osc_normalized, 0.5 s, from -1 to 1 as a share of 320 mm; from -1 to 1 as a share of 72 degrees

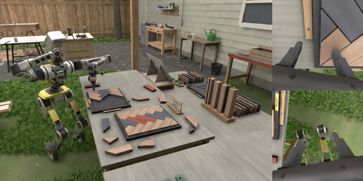R 382 -129 237, -1 0 -100, 0 -100 0, 59. L 360 175 58, -1 0 -100, 75 -66 0, 65. Base. Camera 1723 -764 749, -61 68 -41, 75 66 -1

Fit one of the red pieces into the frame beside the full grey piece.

[0.000, 0.002, 0.001, 0.000, 0.000, 0.000, -0.08, 0.000, 0.001, -0.001, 0.000, 0.000, 0.000, -0.19, -0.307, -0.034, 0.174]
